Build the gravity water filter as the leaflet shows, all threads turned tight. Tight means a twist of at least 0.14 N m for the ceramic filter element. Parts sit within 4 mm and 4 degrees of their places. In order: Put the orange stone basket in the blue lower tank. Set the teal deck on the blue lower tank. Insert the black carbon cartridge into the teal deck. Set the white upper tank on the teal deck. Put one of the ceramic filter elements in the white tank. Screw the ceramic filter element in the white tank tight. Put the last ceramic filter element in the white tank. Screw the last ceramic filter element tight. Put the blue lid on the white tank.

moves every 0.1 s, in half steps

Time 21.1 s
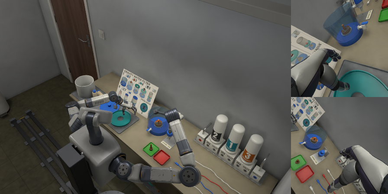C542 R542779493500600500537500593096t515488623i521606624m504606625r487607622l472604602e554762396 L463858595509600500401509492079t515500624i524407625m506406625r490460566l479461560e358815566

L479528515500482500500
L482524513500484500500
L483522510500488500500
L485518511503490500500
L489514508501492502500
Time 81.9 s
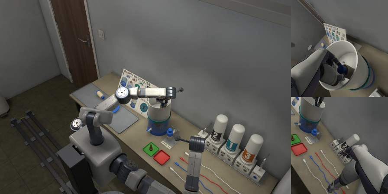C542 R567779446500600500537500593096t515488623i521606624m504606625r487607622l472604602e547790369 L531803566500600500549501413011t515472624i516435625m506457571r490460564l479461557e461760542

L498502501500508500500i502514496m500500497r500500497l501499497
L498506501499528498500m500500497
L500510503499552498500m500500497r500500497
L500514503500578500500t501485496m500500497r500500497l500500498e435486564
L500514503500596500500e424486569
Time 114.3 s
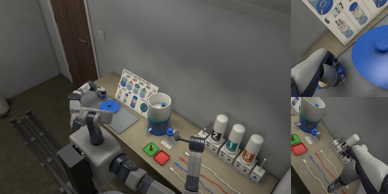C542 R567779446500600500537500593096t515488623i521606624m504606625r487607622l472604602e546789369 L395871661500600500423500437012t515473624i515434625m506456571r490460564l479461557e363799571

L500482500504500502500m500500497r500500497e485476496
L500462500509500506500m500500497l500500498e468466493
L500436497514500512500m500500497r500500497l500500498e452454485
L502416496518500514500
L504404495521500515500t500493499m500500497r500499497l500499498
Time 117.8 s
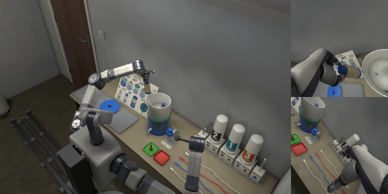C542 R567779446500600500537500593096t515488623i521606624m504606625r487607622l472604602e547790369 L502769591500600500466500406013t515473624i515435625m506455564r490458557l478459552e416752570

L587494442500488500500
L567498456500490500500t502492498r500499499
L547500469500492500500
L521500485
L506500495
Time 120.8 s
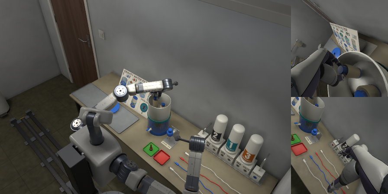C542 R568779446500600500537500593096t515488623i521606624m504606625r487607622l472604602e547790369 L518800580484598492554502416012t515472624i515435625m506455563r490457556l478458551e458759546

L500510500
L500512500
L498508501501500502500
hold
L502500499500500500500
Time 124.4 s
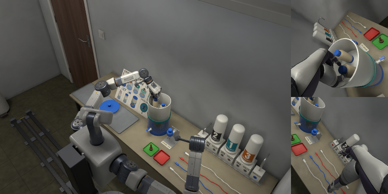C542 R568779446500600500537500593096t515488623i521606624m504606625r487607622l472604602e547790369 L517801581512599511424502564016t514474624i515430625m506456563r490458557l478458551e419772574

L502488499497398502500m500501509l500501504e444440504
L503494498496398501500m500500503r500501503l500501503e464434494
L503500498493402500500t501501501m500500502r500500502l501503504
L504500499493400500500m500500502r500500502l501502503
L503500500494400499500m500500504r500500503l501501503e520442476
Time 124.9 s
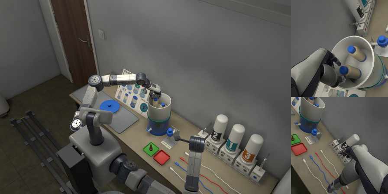C542 R567779446500600500537500593096t515488623i521606624m504606625r487607622l472604602e547790369 L517800581499599511401501483018t515477624i515430625m507457571r490459563l479462557e411757573

L503500500496394498500m500500502
L501498502495390496500m500499502r500500502e555450463
L503498500494386495500l500500501
L501500502496384495500
L501504502496386495500e590482450
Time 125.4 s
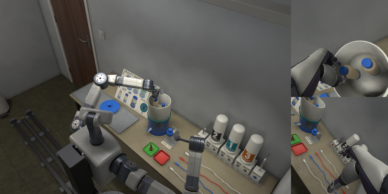C542 R567779446500600500537500593096t515488623i521606624m504606625r487607622l472604602e547790369 L517800581496600504456501410018t515477625i515430625m507457574r490459566l479462559e425747564

L500506500496384495500
L499508498498386494500
L500514497499390496500t500494500i500505500
L500516497500410497500e577530457
L500514497499434498500t500494500i500505500e557526466
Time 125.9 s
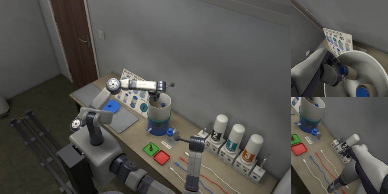C542 R567779446500600500537500593096t515488623i521606624m504606625r487607622l472604602e547790369 L518802581499600500547501412014t515474625i515433626m507456574r490459566l479462559e447750552

L499506498500466500500t500499500i500501500
L497504500500488500500t501493498i501507498l500499500
Lt502488496i502513496m500500497r500500497l501499498
Lt502483495i503517495
Lm500500497l501499497
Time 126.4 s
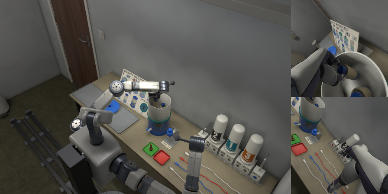C542 R567779446500600500537500593096t515488623i521606624m504606625r487607622l472604602e547789369 L517803581500600500560500420011t515472624i515435625m507456572r490459564l479461557e450752550

L501500502i502515496m500500497r500500497
L502500503m500500497l500500498
L502504503500512500500m500500497r500500497l500500498
L502508503500532500500
L501512502500560500500m500500497r500500497l500499498
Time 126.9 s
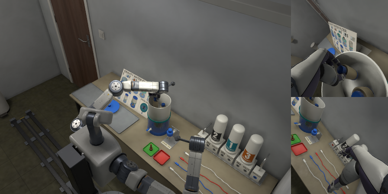C542 R567779446500600500537500593096t515488623i521606624m504606625r487607622l472604602e547789369 L518803581500600501552501415011t515472624i515435625m507456568r491460560l479460554e448751551

L500514503499586498500e424476548
L500514503497602500500e410478553
L500514503498606501500m500500497r499499498l500499498e405492553
L501514502498606501500e407508552
L501514502500608500500e410522550
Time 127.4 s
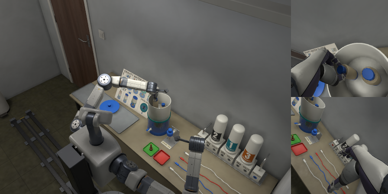C542 R567778446500600500537500593096t515488623i521606624m504606625r487607622l472604602e546789369 L518803581500600500473500404011t515472624i515435625m507456564r490459557l478459552e428747563

L500514500500608500500m500499499r500499499e415532546
L498514501498606501500e429544542
L498514501498604501500e444550535
L500514503498602501500
L501514502500598500500
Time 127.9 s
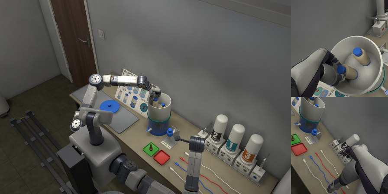C542 R567778446500600500537500593096t515488623i521606624m504606625r487607622l472604602e547790369 L518803581500600501407500462011t515471624i515434625m507455563r490458556l478458551e412757573

L501514502499596498500e506588523
L500514503498598501500e529592513
L500512503498602501500
L501510502498600501500t500490497i502510497r500499500
L500508500498584501500t499498500i500503500r500499500
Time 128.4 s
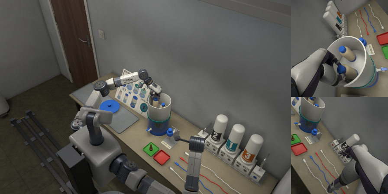C542 R567779446500600500537500593096t515488623i521606624m504606625r487607622l472604602e547790369 L518803581501600500410500544011t516471624i515434625m507455563r490458556l478458551e421773574

L498506501498560501500t499502500i500499500r500501500
L498506501500532500500t500504500i500497500r500501500
L498502501500506500500i500497500
L498490501500478500500i500498500
L500482500500452500500t500501500i500498500e455482516
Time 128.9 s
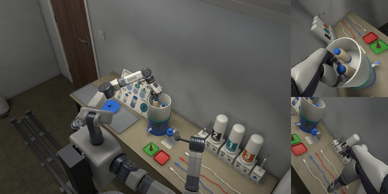C542 R568779446500600500537500593096t515488623i521606624m504606625r487607622l472604602e547790369 L518803581500600500421500562017t516475624i515430626m507455563r490458556l478458551e427774572

L500480500500424500500m500501503r500501502l500501501e432472519
L499484498500406500500t499501500m500501507l500501504e430464516
L499490498500400500500m500502507r500501506l500501503e441460508
L500496497500400500500m499501507l501501505e463456500
L502500499499400498500m499500505l500500503
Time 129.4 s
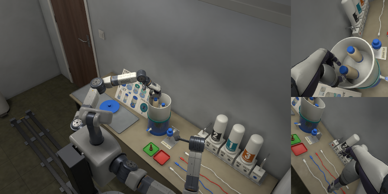C542 R567778446500600500537500593096t515488623i521606624m504606625r487607622l472604602e547789369 L517800581499600501400500490018t515476624i515429625m507457570r490460561l478460555e413765575

L503500498499398498500m500500502r500500502l500500503e507450485
L502500499500396500500m500499502r500500502l500500502
L502498499500396500500m500499502r500500502e548450470
L503500500500394500500r500500502
L503500500500394500500r500500502l500501501
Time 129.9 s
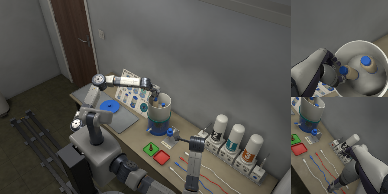C542 R567779446500600500537500593096t515488623i521606624m504606625r487607622l472604602e547789369 L517800581500600500445500416018t515476624i515429625m506457574r490460565l478460558e420754569

L502504499500394500500e588478454
L500506500501394502500
L500508500500394503500l501500501
L502514499498396501500t500496500i500505500
L500516497498414501500e579524453
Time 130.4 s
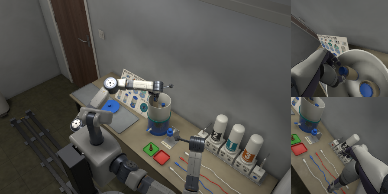C542 R567779446500600500537500593096t515488623i521606624m504606625r487607622l472604602e547790369 L518801581500600501533500406018t515476624i515430625m506456574r490460566l479461560e442753557

L500512497498436501500t500496500i500505500
L499504498500466500500t500502500i500505500
L499504498500488500500t501500500i500502500
L498502501t501494499i501507498m500500499r500500499l500500499
L500502500t501487497i502512496m500500497r500500497l500500497
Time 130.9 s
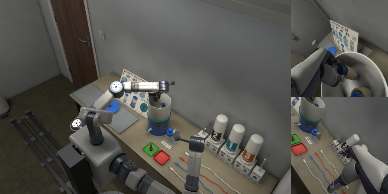C542 R567778446500600500537500593096t515488623i521606624m504606625r487607622l472604602e547789369 L517803581500600500559500419014t515474624i515435626m506456574r490460566l479461560e450756552

Lt501484496i502515495
L502502499500512500500m500500497r500500497
L500506500500530500500m500500497r500500497l501499497
L500510500500556500500m500500497
L501514502500582500500m500500497r500500497e430482546
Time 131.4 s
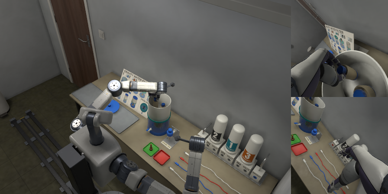C542 R567779446500600500537500593096t515488623i521606624m504606625r487607622l472604602e546789369 L518803581500600501542501409011t515472624i515435625m506456569r490460561l479460555e445755556

L503514500498600501500m500500497r500500497l500500498e416486551
L502514499498606501500e409496551
L503514500498606501500m500500497r500499497l500500498e407508550
L502514499498606501500
L500514500498606501500m500500497l500499498
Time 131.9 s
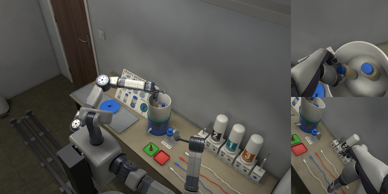C542 R567778446500600500537500593096t515488623i521606624m504606625r487607622l472604602e546789369 L518804581500600501457500410011t515472624i515435625m507456565r491459558l479460553e424753568

L500514500498606501500
L500514500500604500500m500499498r499499499e442542529
L500512500499602498500
L500512500497598500500
L500514500498596501500r500498499l500499500
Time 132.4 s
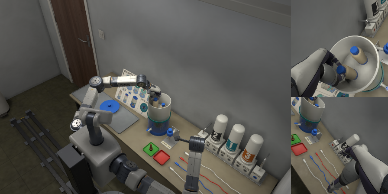C542 R567778446500600500537500593096t515488623i521606624m504606625r487607622l472604602e547789369 L518804581500600500403500476012t515472624i515435625m507455563r490458556l478459551e412764575

L500512500498598501500
L500510500498602501500
L500510500498600501500t501490498i502510498e567534486
L500508500499584498500t500497499i500503499r500501500e566516482
L500506500499562498500t500501500i500499500
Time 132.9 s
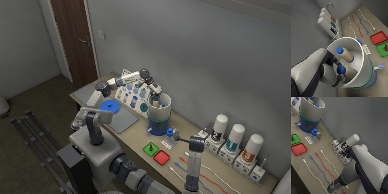C542 R567779446500600500537500593096t515488623i521606624m504606625r487607622l472604602e547789369 L518804581501600500416501554012t515472624i515435625m507455563r490457556l478458551e423773573

L499506498498534501500t500503500i500497500
L502502499500510503500
L500490500501480502500
L500482500500454500500
L498480501500428500500
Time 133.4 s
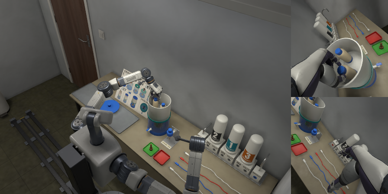C542 R568779446500600500537500593096t515488623i521606624m504606625r487607622l472604602e547790369 L518802581500600500416500554017t515475624i515432625m507455563r490458556l478458551e424772573

L498484501500408500500i500499500m500501505r500501504l500500502e432464515
L500490500502400499500t500501500m500501506r500501503l501502505e439452507
L500496497499400498500i500498500m500500506r500502507l500501503e457448499
L500500497499400498500m500500503r500501505l501502505
L502500499500400500500m500500502
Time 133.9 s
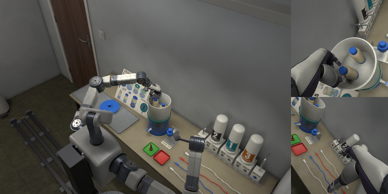C542 R567778446500600500537500593096t515488623i521606624m504606625r487607622l472604602e547789369 L517800581500600500403500474018t515476624i515430625m507456569r490460562l478460555e412761574

L503500500500398500500m500500502r500500503
L503500500500396500500m500500502l500500502e549450469
L501500502500394500500m500500502r500500502
L500498500500394500500m500500502l500500501
L500502500500394500500m500500502e585478454
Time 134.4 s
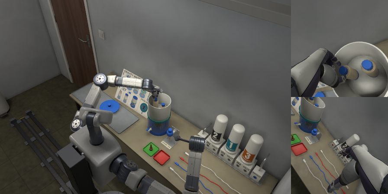C542 R567779446500600500537500593096t515488623i521606624m504606625r487607622l472604602e547789369 L518800581500600500459500409018t515476624i515429625m507456572r490460566l479460559e424751567

L500506500500394500500m500500502
L502510499500394503500
L502512499500396503500t500497500i500503500m500500502e598520444
L502514499498412501500i500504500e583522450
L500512497498436501500
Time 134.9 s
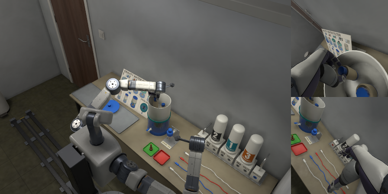C542 R568779446500600500537500593096t515488623i521606624m504606625r487607622l472604602e547790369 L518802581500600501544501410016t515475624i515431625m507456574r490460566l479461559e446752554

L499508498498464501500t500502500i500504500
Li500504500
L498502501500496500500t500499500i500502500
Lt501491499i501507498m500500498r500500498l500500499
L500500497t501485497i502512496m500500497r500500497l500500497
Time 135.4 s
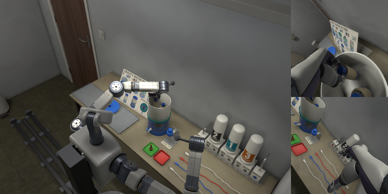C542 R567779446500600500537500593096t515488623i521606624m504606625r487607622l472604602e547790369 L518803581500600500559500419014t515474624i515435625m507456574r490460566l479461559e450754551

Lt501485497i502513496l501500497
L502502499500510500500t501485497i502514496m500500497r500500497
L500506500500530500500i502515496m500500497r500500497l501499498
L500510500500554500500t501487496m500500497l500500498
L501512502500578500500m500500497r500500497l500500498
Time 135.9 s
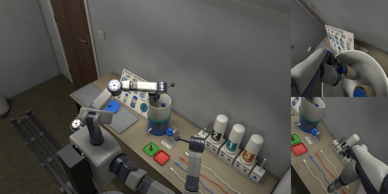C542 R567779446500600500537500593096t515488623i521606624m504606625r487607622l472604602e547790369 L518803581500600501542501409011t515472624i515435625m507456569r490460561l479460555e445753555

L501514502498596501500m500500497l500500498e417484550
L503514500498606501500m500500497r500499497l500499498e409492551
L502514499498606501500e410504550
L502512499498606501500m500500497l500499498e410520550
L502514499498606501500i502514496r499499498e418530544
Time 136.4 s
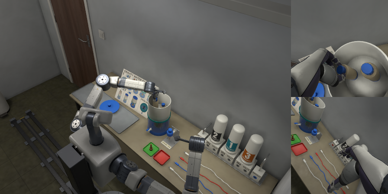C542 R567778446500600500537500593096t515488623i521606624m504606625r487607622l472604602e546789369 L518804581500600501458501409011t515472624i515435625m507456565r491459558l479459552e424751567

L502514499497606500500e429540539
L500512497497604500500m500499498r499499499l500499499e442544532
L502514499498600501500
L502514499500598500500
L500512497500598500500
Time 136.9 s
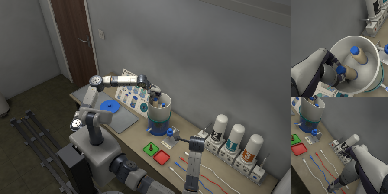C542 R567778446500600500537500593096t515488623i521606624m504606625r487607622l472604602e546789369 L518804581500600501404500474012t515472624i515435625m507455562r490458556l478458551e412762574

L500512497498598501500e523574511
L502510499498600501500e547564500
L502510499497600500500t501490498i502511497r500499500e563542489
L500506497497586500500t500496499i500504499e566524482
Re500500500 L500506497498566501500t500501500i500499500r500501500
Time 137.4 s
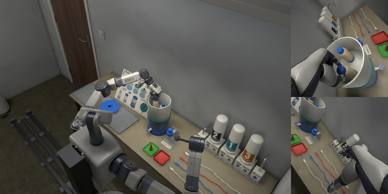C542 R567779446500600500537500593096t515488623i521606624m504606625r487607622l472604602e546789369 L518804580501600500415501552013t515473624i515435625m507455562r490458556l478458551e423773573

L500506497498538501500t500502500i500497500r500501500
L499502498500512500500i500497500
L500492500500482500500
L498484501500458500500
L500480500500430500500e438474517
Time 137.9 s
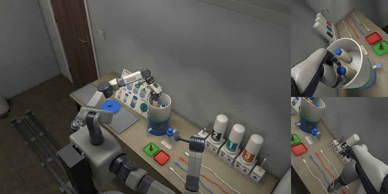C542 R567779446500600500537500593096t515488623i521606624m504606625r487607622l472604602e547790369 L518803580500600500416500554017t515476624i515432625m507455562r490459556l478458551e424773573

L500482500500410500500
L499488498500400500500
L499496498500400500500i500498500m500501504r500500503l500501501
L502500499500400500500t500501500m500502507r500501504l501502505e481448491
L503502500499400498500m499502508r500499505l500502504
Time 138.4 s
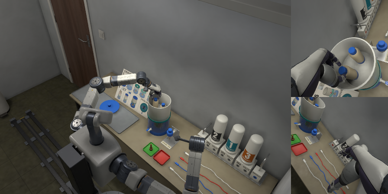C542 R567778446500600500537500593096t515488623i521606624m504606625r487607622l472604602e547790369 L518801580500600500403500476017t515475624i515431625m507456566r490459558l478459552e412763574

L503500500499398498500m499500506r500501506l501502504
L502500499500398500500m500500503l500501504e545452473
L500498500500396500500m500500502l501501504
L501498502500396500500m500500502r500500502l500500503
L501502502500394500500m500500502r500500502e586478455
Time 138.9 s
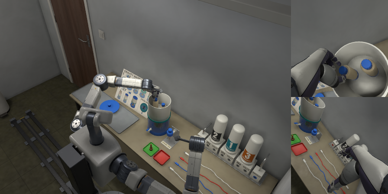C542 R567779446500600500537500593096t515488623i521606624m504606625r487607622l472604602e547790369 L518800580501600500458501409017t515476624i515430625m506457572r490460565l479461559e423752568

L502506499500394503500
L502510499500396503500m500499502
L502514499498398501500t500498500i500502500e595516447
L499514498498412501500t500497500i500504500e581520451
L499510498500432500500e562522463
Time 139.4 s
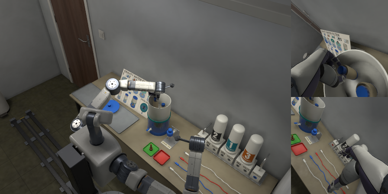C542 R568779446500600500537500593096t515488623i521606624m504606625r487607622l472604602e547790369 L518802581500600500542500409016t515475624i515431625m506456574r490460566l478461559e445753555

L499508498500460500500t500497500i500504500e536518479
L499504498500484500500i500499500e516508491
Lt500497501
Lt500499500i500503499
Lt501494498i501509498m500500498r500500498l501500499
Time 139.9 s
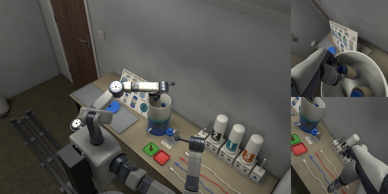C542 R567779446500600500537500593096t515488623i521606624m504606625r487607622l472604602e547790369 L518803580500600501558500418013t515472624i515432625m506456575r490460566l478461559e450755552

L501502502498508501500t501489496i502515496m500500497r500500497l501500497
L500506500498526501500t501487496i502516496
L500510500500550500500m500500497r500500497
L500512500500576500500m500500497r500500497l501499498e433482544
L500514500500596500500m500500497l501499498e416484551
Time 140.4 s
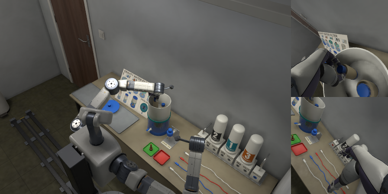C542 R567778446500600500537500593096t515488623i521606624m504606625r487607622l472604602e547790369 L518804580500600501521501402011t516471623i515434625m507456570r490460562l479460556e442753558

L500514500500604500500m500500497r500500497l500499498e407494552
L500512500498604501500e406506551
L500512500498604501500m500500497r500499497l500500498e411518547
L500514500498606501500e416530544
L497514500498606501500t500488497m500500497r500499498l500499498e425540539
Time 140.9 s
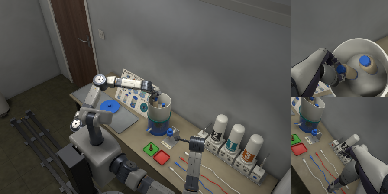C542 R567778446500600500537500593096t515488623i521606624m504606625r487607622l472604602e547790369 L517804581500600501436501423011t516471623i515434625m507456566r490459558l479460553e420754569

L497512500498604501500e439544532
L498514501497600500500m500499497r500499498e459546525
L498512501497598500500
L498512501498596501500
L498512501500594500500r499498499l500499499
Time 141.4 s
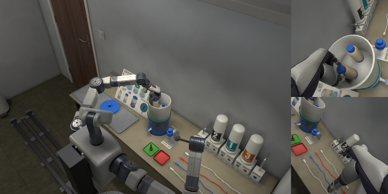C542 R567778446500600500537500593096t515488623i521606624m504606625r487607622l472604602e547790369 L517804581500600500400500497011t515471623i515434625m507455563r490458556l478459552e412765575

L500512503500598500500
L500510503498600501500t500491498i502512497
L500508500498586501500t500497499i501505499r500501500l500501500
L500506500498566501500t500501500i500499500l500501501e562508480
L498506501498540501500t500502500i500497500
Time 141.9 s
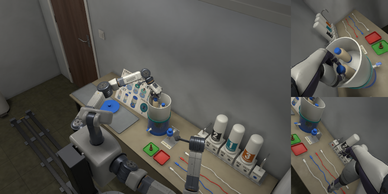C542 R567779446500600500537500593096t515488623i521606624m504606625r487607622l472604602e547790369 L517804581501600500422501562013t515472623i515432625m507455563r490458556l478459551e425773573

L498502501500514500500i500498500
L498494501500486500500
L500484500501462502500
L498478501501434502500
L500480500500412500500e432462515
